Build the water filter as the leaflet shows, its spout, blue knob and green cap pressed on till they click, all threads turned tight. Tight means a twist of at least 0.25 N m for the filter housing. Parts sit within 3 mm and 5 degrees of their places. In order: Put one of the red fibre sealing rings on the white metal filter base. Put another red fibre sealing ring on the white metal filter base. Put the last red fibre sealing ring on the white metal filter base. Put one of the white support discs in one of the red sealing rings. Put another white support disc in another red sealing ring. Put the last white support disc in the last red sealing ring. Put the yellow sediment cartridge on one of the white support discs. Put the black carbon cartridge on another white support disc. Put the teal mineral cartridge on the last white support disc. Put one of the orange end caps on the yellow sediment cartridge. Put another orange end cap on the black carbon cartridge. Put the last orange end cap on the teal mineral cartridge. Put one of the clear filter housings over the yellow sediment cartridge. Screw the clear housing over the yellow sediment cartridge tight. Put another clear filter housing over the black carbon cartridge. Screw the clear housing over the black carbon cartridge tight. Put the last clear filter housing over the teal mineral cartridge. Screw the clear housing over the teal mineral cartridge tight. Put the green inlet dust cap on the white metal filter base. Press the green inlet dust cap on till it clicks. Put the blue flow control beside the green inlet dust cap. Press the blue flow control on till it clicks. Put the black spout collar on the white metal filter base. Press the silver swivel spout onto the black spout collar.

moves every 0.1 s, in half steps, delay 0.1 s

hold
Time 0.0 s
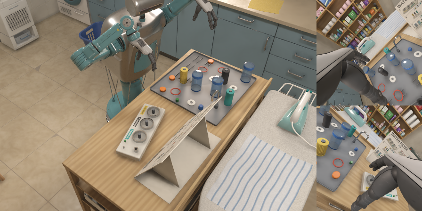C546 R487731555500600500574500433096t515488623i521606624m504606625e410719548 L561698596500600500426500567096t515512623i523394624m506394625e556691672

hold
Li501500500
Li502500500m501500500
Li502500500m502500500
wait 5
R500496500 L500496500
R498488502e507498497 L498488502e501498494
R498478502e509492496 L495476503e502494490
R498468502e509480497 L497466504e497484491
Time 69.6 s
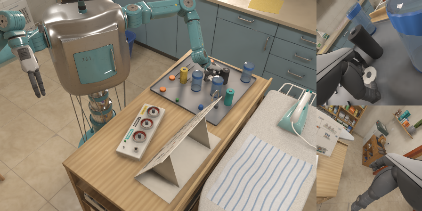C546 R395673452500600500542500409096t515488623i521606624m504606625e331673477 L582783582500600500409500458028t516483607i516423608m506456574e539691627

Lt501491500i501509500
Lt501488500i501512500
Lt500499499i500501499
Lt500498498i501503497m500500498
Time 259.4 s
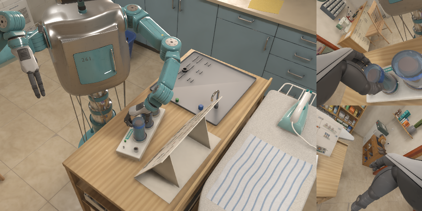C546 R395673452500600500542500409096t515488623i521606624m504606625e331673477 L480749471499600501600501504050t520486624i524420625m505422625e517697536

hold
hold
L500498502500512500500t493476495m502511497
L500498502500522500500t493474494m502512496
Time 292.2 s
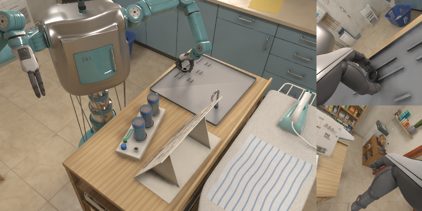C546 R396673452500600500542500409096t515488623i521606624m504606625e331673477 L543778602500600500588500452044t515483624i524424626m507424626e537684632

Lt500489500i500507500m500506500
Lt500500499i499502499m500501499
Lt501494498i499504498m500503498
Lt501488496i499507497m499507497
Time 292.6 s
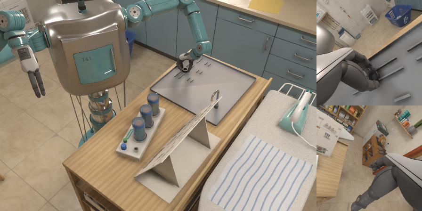C546 R395673452500600500542500409096t515488623i521606624m504606625e331673477 L543778602500600500588500452028t515476625i524433626m507432626e537684632

Lt502483496i499508498m499508497
L498492498
L497480491502498500500i499508498
L489468474500494500500
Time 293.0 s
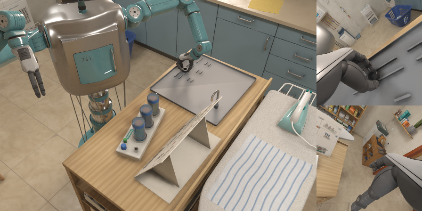C546 R396673452500600500542500409096t515488623i521606624m504606625e331673477 L542778602500600500588500452026t515475624i524434625m506434625e537683632

L475462445500486500500
L465460423500480502500
L460460409500478502500
L458460405500478500500
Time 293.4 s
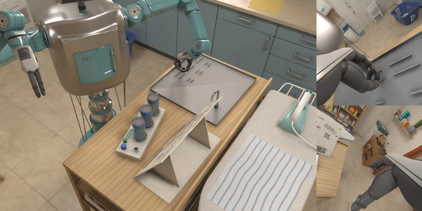C546 R395673452500600500542500409096t515488623i521606624m504606625e331673477 L538770592500600500592500460025t515475624i525434625m506434625e537683631

L459460403500476500500
L459460403500476502500
L458460405500476502500
L458458405500476500500
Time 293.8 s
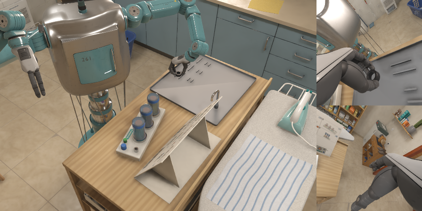C546 R395673452500600500542500409096t515488623i521606624m504606625e331673477 L529762572500600500597500476025t515475624i525434625m506434625e540688625

L458458405500476500500
L459460403498476500500
L459460403498476502500
L458460405500476502500
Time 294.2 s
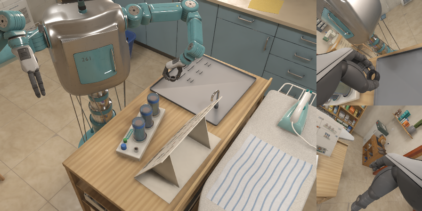C546 R395673452500600500542500409096t515488623i521606624m504606625e331673477 L520753551500600500600500493025t515475624i525434625m506434625e544693614

L458460405500476500500e511510431
L458460405500476500500
L458458405498476500500
L458460405498476500500
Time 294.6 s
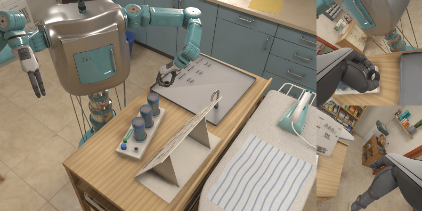C546 R396673452500600500542500409096t515488623i521606624m504606625e331673477 L512745531500600501600500510025t515475624i525434625m506434625e546696599

L459460403500476502500
L459464403500476502500
L457466403498476500500
L455470402498476500500
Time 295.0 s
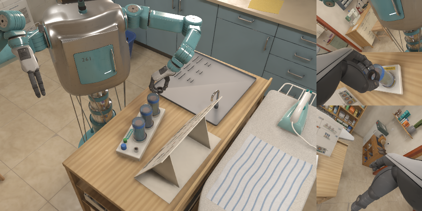C546 R396673452500600500542500409096t515488623i521606624m504606625e331673477 L503736511499600501596501527025t515475624i525434625m506434625e544697582

L455474400500476500500e473484414
L457480399500476500500
L457488399498476500500
L455500398498476500500
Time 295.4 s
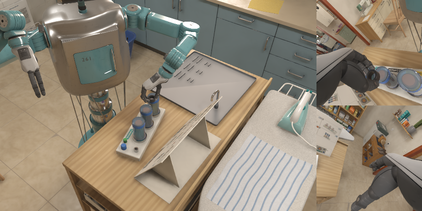C546 R396673452500600500542500409096t515488623i521606624m504606625e331673477 L493731490499600501590500543025t515475624i525434625m506434625e539694563

L455510398498476500500t501485496i498509498m501506498
L459526403498478500500
L462544408498482500500
L466566421498488500500
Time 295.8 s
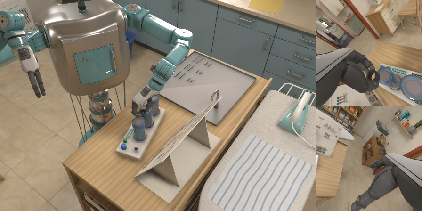C546 R395673452500600500542500409096t515488623i521606624m504606625e331673477 L484732469499600501582500558025t515475624i524434626m507434625e528694547

L473586434498494498500
L480600452e449540466
L487608469e457544478
L495602483498500500500e466546488
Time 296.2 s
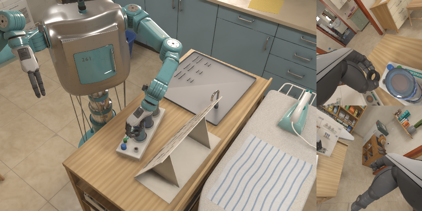C546 R395673452500600500542500409096t515488623i521606624m504606625e331673477 L478748454500600501578500563026t515475624i524434626m507434625e516701536

L499584494e476540496
L500556498t501487497i498508498m500505499
L500526500t501490498i498507498m500504499
hold
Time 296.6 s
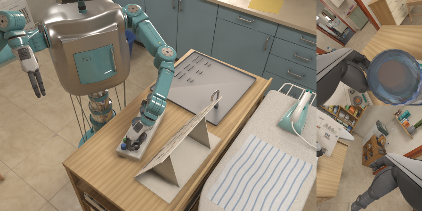C546 R396673452500600500542500409096t515488623i521606624m504606625e331673477 L477766452500600500578500563026t515475624i524434626m507434625e510709534

hold
hold
L500504498
L498508498498500500500
